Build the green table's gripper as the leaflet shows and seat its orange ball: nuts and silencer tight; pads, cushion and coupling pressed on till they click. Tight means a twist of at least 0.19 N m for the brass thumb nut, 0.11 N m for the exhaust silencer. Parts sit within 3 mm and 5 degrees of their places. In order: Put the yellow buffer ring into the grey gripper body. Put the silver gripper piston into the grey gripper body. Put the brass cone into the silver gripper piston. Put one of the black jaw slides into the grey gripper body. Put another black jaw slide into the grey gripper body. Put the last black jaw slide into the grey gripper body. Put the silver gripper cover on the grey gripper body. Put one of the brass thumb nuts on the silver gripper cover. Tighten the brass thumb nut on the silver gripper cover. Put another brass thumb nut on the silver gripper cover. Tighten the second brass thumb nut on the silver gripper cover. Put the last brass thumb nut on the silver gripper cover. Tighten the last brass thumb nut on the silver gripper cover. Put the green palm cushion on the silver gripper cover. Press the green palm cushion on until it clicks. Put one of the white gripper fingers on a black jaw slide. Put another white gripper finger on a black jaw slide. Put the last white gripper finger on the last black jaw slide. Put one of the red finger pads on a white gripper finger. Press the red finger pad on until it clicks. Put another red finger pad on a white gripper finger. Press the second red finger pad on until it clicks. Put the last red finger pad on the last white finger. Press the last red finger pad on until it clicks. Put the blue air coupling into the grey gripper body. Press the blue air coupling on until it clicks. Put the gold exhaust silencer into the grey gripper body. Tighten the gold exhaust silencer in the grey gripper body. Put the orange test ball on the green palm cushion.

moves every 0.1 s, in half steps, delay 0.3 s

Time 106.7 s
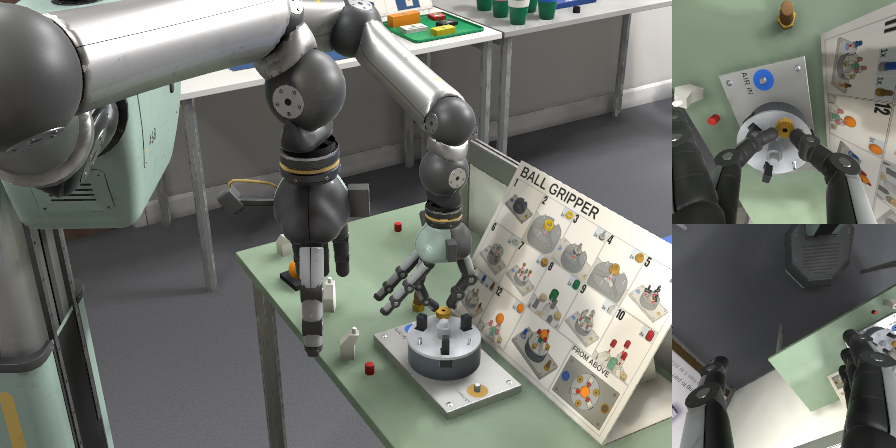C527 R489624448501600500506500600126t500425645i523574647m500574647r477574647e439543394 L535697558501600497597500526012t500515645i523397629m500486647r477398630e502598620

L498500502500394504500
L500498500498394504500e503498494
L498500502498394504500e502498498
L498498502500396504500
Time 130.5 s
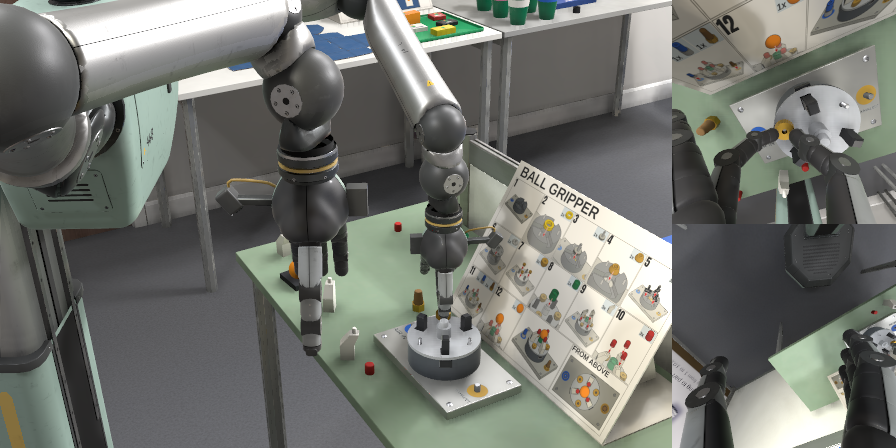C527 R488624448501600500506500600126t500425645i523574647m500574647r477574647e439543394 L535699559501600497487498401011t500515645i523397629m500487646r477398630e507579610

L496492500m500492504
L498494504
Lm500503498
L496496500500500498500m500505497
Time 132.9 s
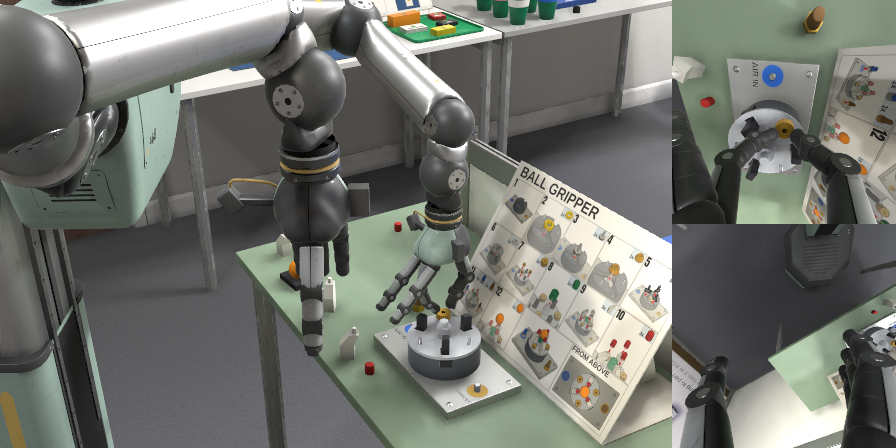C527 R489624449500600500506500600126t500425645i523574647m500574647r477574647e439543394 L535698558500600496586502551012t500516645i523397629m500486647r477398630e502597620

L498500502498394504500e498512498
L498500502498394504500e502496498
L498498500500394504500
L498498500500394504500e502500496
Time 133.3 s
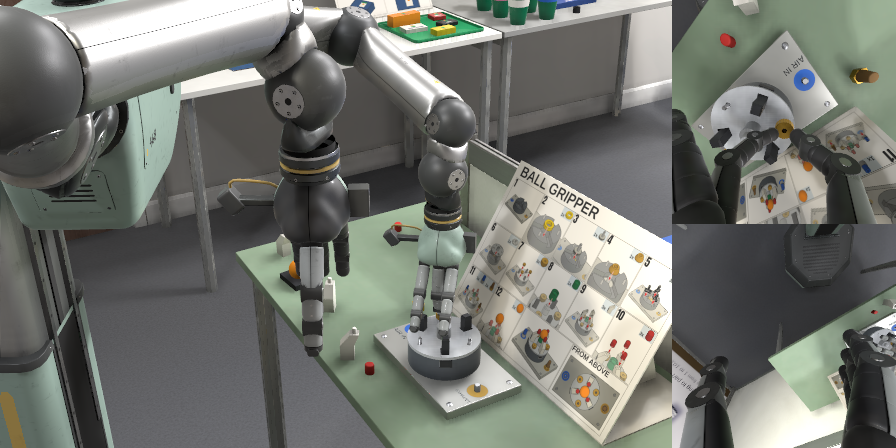C527 R489624448501600500506500600126t500425645i523574647m500574647r477574647e439543394 L535698558501600496522503597012t500516645i523397629m500486647r477398630e500601621

L498498500498394504500
L498498500498396502500e500502500
L496500502500396504500e502498498
L498500502500394504500
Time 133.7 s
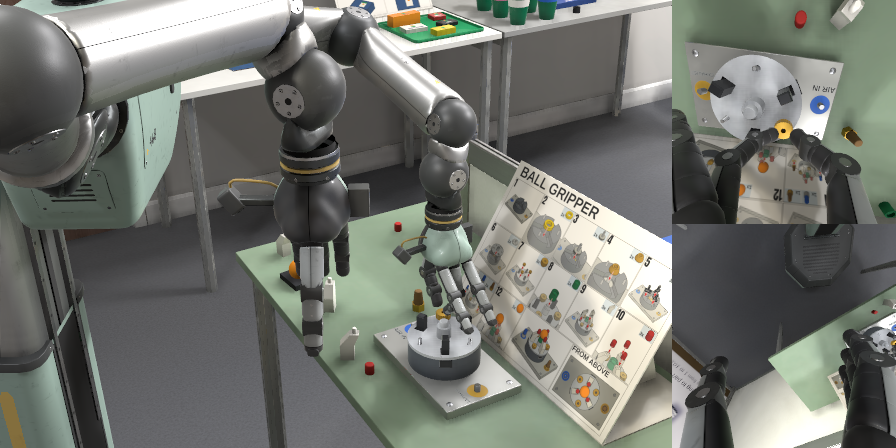C527 R489624448501600500506500600126t500425645i523574647m500574647r477574647e439543394 L535698558501600496444503583012t500516645i523397629m500486647r477398630e501601621

L498502502500394504500
L498502502500394502500e494518501
L498506500498418502500
L498518500498460500500
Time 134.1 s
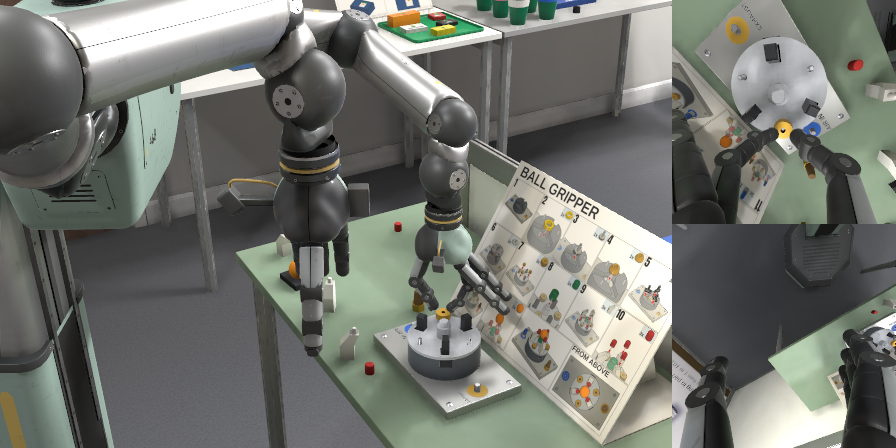C527 R489624448501600500506500600126t500425645i523574647m500574647r477574647e439543394 L535699558500600496402501518012t500516645i523397629m500486647r477398630e500602621

L498524502500516500500
L494522501502572500500m500498502
L492520501502606498500m500497503e509486491
L492520503502616498500m500496503e509484491
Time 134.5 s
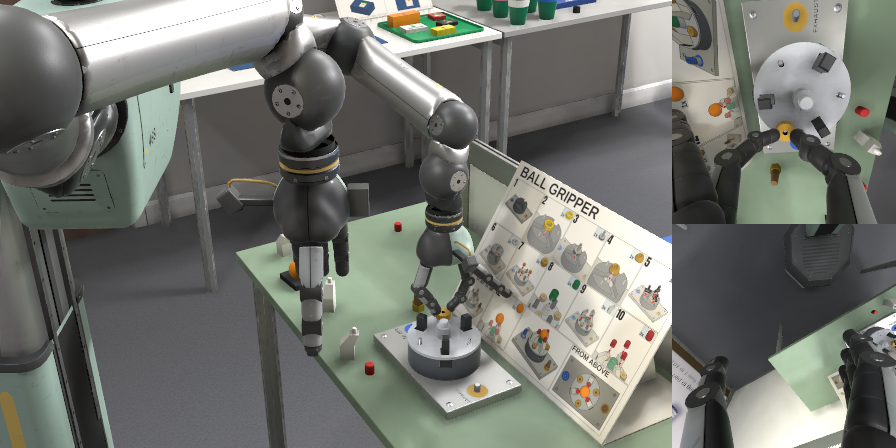C527 R488624448501600500506500600126t500425645i523574647m500574647r477574647e439543394 L536700558502600496404501472010t500516645i523397629m500488645r477398630e499606621

L492520503502616498500m500496504e507482493
L492520503502618498500t500499500m500495504
L492520505502618498500
L494520505502618498500m500494504
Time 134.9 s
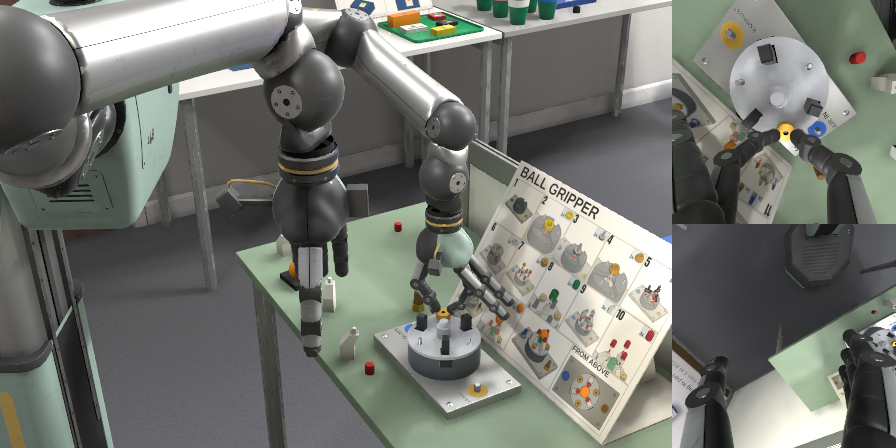C527 R488624448501600500506500600126t500425645i523574647m500574647r477574647e439543394 L536700558502600496411503546010t500516645i523397629m500488644r477398630e500602620

L494520505502618498500m500493505
L497520506502618498500
L497520506502616496500m500492505
L497522506502618496500
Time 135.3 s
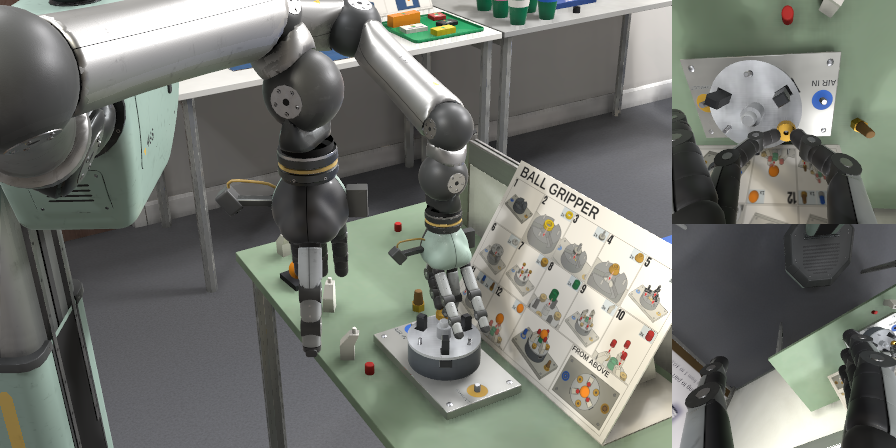C527 R488624448501600500506500600126t500425645i523574647m500574647r477574647e439543394 L536700558501600496479504598010t500516645i523397629m500489645r477398630e502597619

L496522504502618496500m500491505e510480481
L498522504502616496500m500490506
L498522504502616496500
L497522506502616496500m500490506
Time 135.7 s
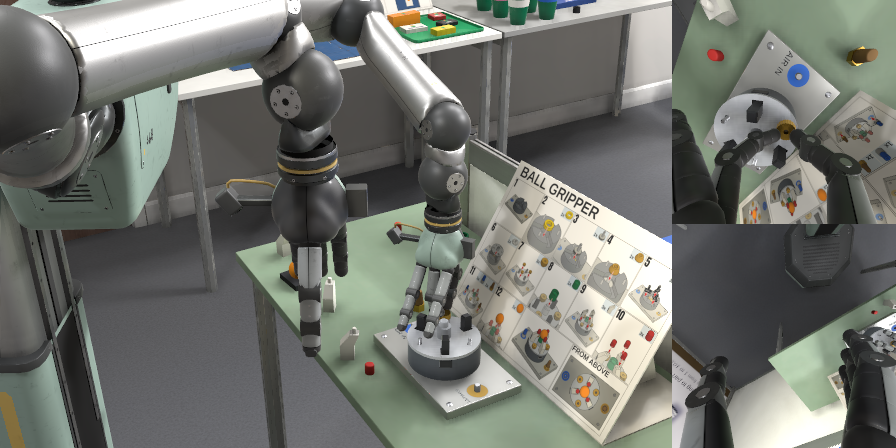C527 R488624448501600500506500600126t500425645i523574647m500574647r477574647e439543394 L535699558501600495562503579010t500516645i523397629m500488645r477398630e503592618

L495522511504618496500t500500501m500489506e508478477
L495516507502618496500m500498501e511474473
L490512505502618496500m500503499e510476477
L490504503502618496500m500504498e506484483
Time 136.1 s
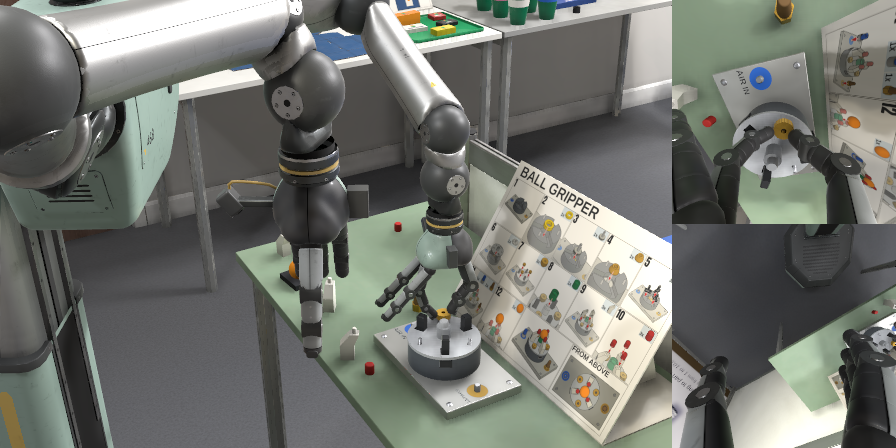C527 R489624448500600500506500600126t500425645i523574647m500574647r477574647e439543394 L536701558501600496600499504017t500514644i523397629m500479651r477398630e505586615

Re504500502 L494504505502618496500m500505498e503494492
L494502505500618496500t500496499m500505498e502498498
L496502504500616496500t500495498m500506497e502498498
L496502504500616496500m500507497e500506500
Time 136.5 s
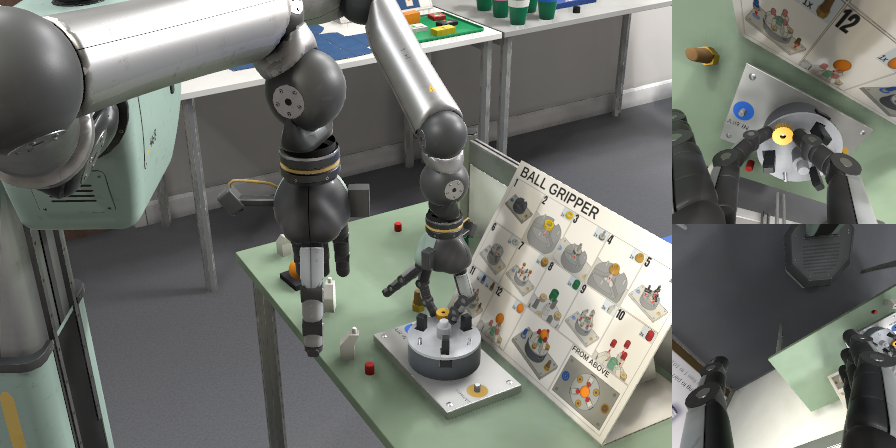C527 R488624448501600500506500600126t500425645i523574647m500574647r477574647e439543394 L536702558501600497567497426021t500519646i523397629m500480649r477398630e507581610

L496500502500616496500t500494497m500508497e500506502
L496500502500616496500t500493497m500509497e502500498
L496492502502590496500t500492497m500509497
L498476502500542498500m500510497
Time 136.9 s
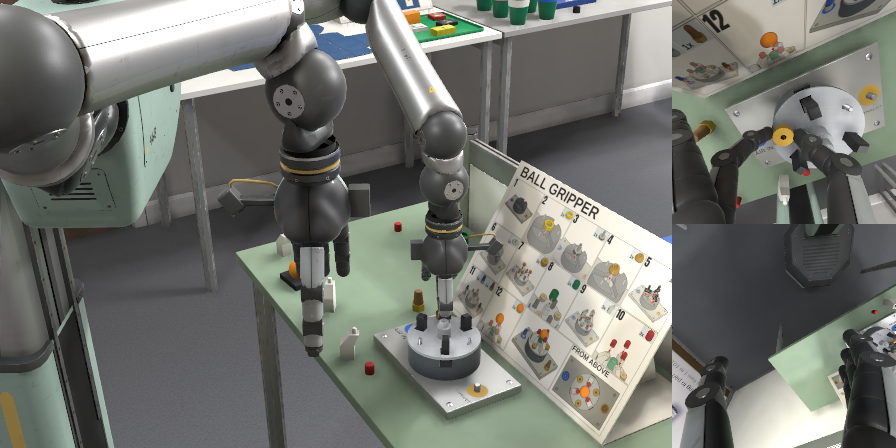C527 R489624448500600500506500600126t500425645i523574647m500574647r477574647e439543394 L536702558501600496486496401021t500519646i523397629m500481648r477398630e507580610

L500472502t500491497m500511496
L500482502500500500500m500512496
Lt500499499m500506498
Lt500503501m500497501
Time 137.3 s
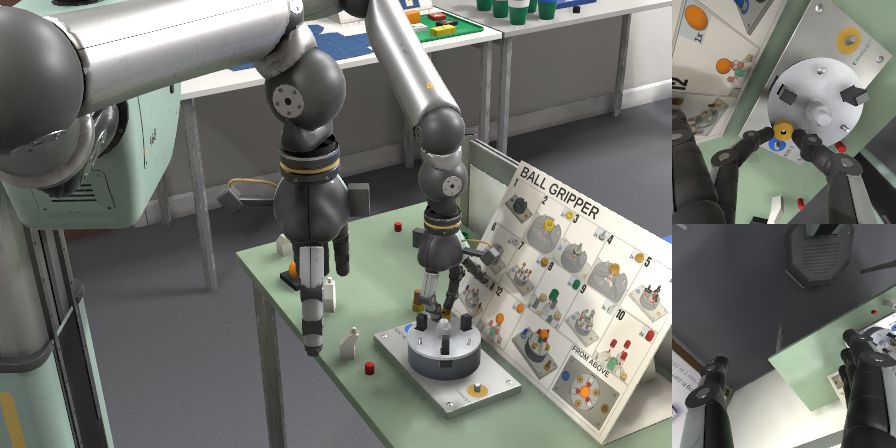C527 R489624448501600500506500600126t500425645i523574647m500574647r477574647e439543394 L535700559501600496438497421015t500516645i523397629m500483647r477398630e507578610

Lt500504502m500495502
L498500500500476500500m500495502e499518508
L498500498498432500500t500502501e495538525
L498498500498404502500
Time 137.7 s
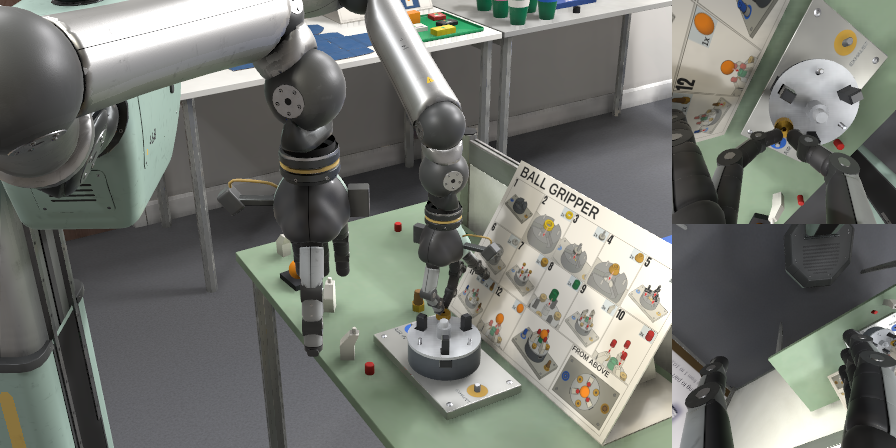C527 R489624448500600500506500600126t500425645i523574647m500574647r477574647e439543394 L535698559501600496438497421005t500513644i523397629m500490645r477398630e506576610

L498498502500396504500
L500498502500394504500
L498500502500394504500
L498500500500396502500
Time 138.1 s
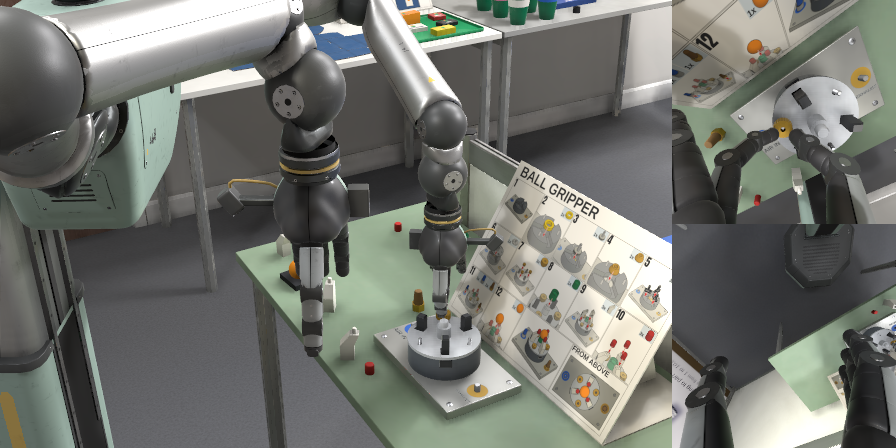C527 R489624449500600500506500600126t500425645i523574647m500574647r477574647e439543394 L535698558501600496487496401011t500515645i523397629m500487646r477398630e505582614

L498500500500396502500
L498498502498394504500
L498498500498394504500
L498500500500394504500e498522498
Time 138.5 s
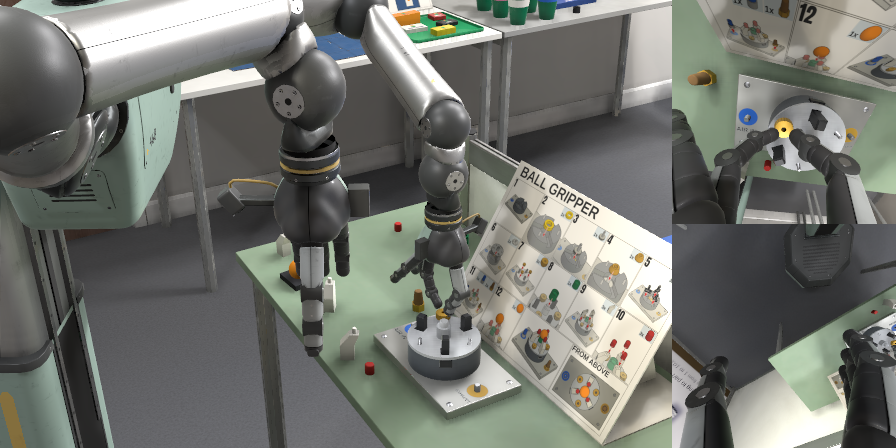C527 R489624448501600500506500600126t500425645i523574647m500574647r477574647e439543394 L535699558501600497563497423011t500515645i523397629m500487646r477398630e504589617

L498500502500394504500e498512500
L498498502500394504500
L498498502500394504500
L498500500500396502500
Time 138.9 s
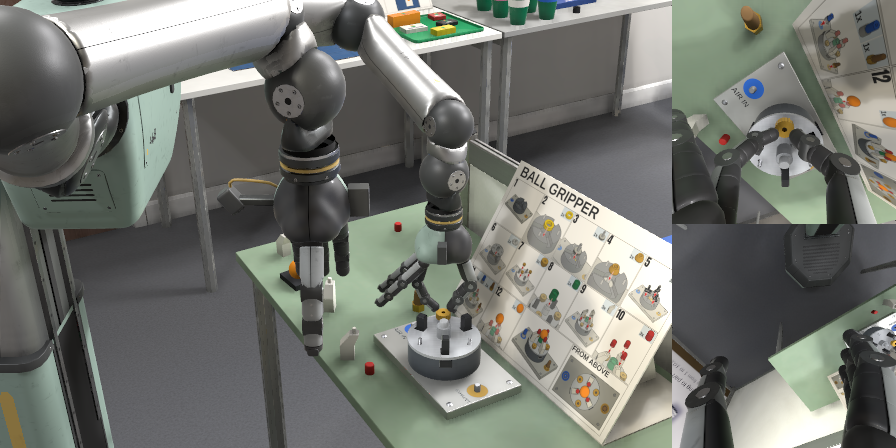C527 R489624449501600500506500600126t500425645i523574647m500574647r477574647e439543394 L535699558500600497600499493011t500515645i523397629m500487646r477398630e503594619

L498500500500396502500e496518500
L498498502498394504500
L498498500498394504500
L498500500500394504500e498514496
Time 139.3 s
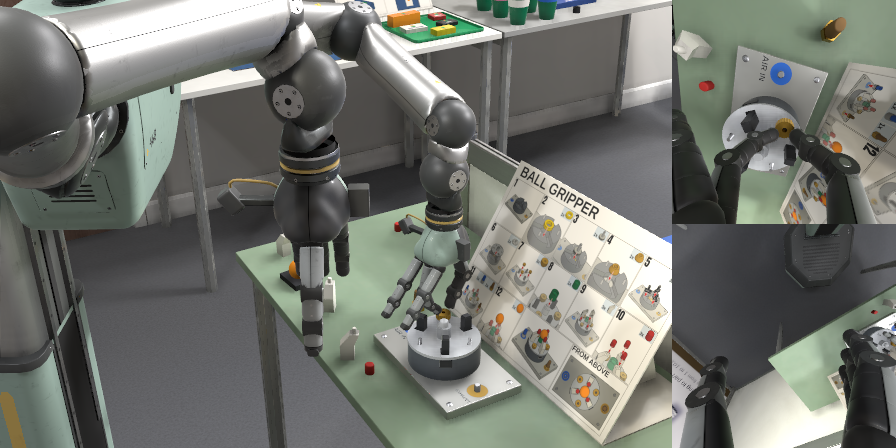C527 R489624448501600500506500600126t500425645i523574647m500574647r477574647e439543394 L535699558501600497574502567011t500515645i523397629m500487646r477398630e501599620

L498500502500396504500e504492496
L498498502498394502500
L498500500498394502500e498508500
L496502502500394504500e502498496
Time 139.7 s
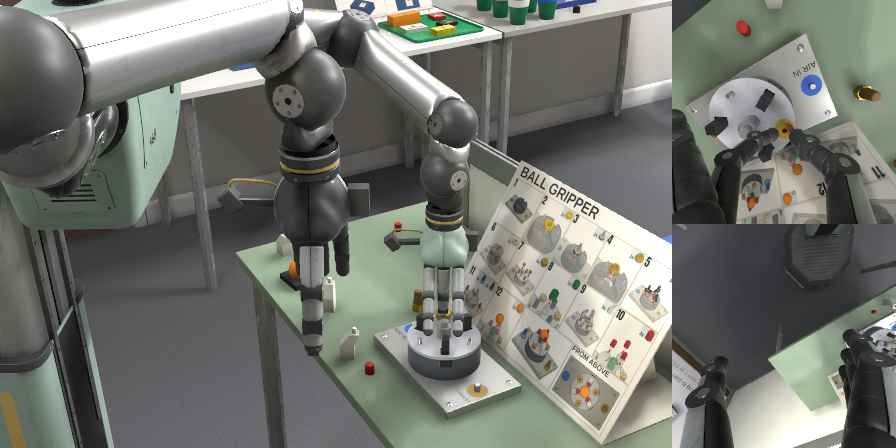C527 R489624448501600500506500600126t500425645i523574647m500574647r477574647e439543394 L535699558500600496502504600011t500515645i523397629m500487646r477398630e500602620

L498500502500396504500
L498506500498418504500
L498520500498460502500
L498524502500514498500e503504492
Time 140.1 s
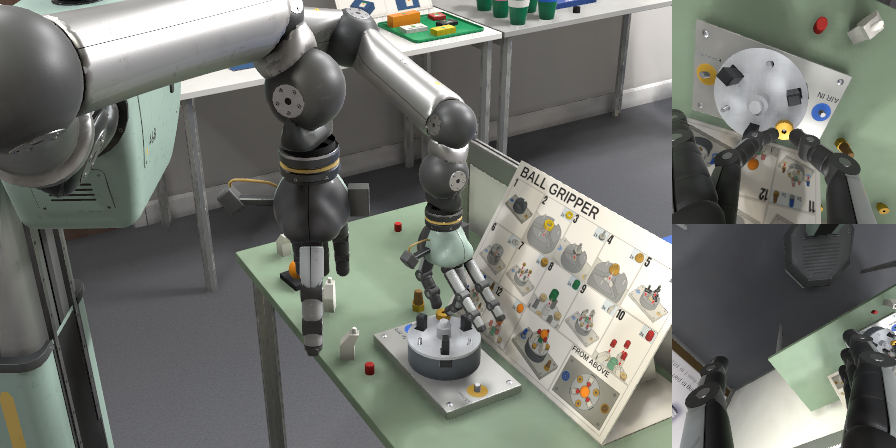C527 R489624448501600500506500600126t500425645i523574647m500574647r477574647e439543394 L536699558501600496429503570011t500515645i523397629m500487646r477398630e500602621

L494522505502566498500m500497502e507490491
L496522504502598498500m500496503e509488489
L496522504502608498500e507486491
L496522504502608498500m500495504
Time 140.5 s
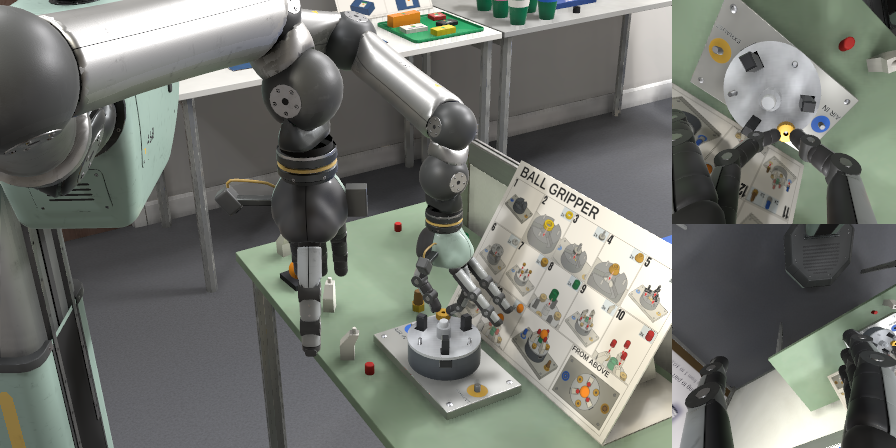C527 R488624448501600500506500600126t500425645i523574647m500574647r477574647e439543394 L536700558502600495420504560009t500515645i523397629m500488645r477398630e500603621

L496522504500610498500t500502502m500494504
L496522504500610496500t500503502m500493504
L496522504500608496500m500492504
L494522505502610498500t500504503m500491505
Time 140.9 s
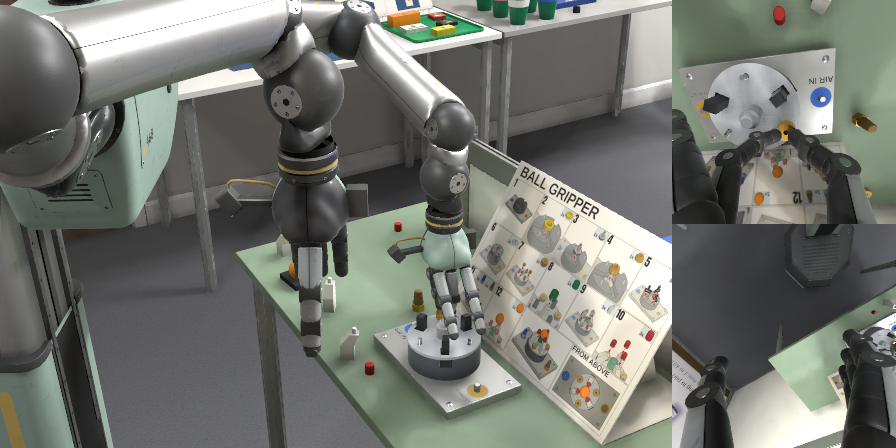C527 R488624448501600500506500600126t500425645i523574647m500574647r477574647e440543394 L536700558501600496485504599006t500514644i523397629m500490645r477398630e502598619

L492522505502610498500t500505503m500490505
L491522507502610498500m500490505
L491522511502608498500m500489506
L489514513502584498500m500488506
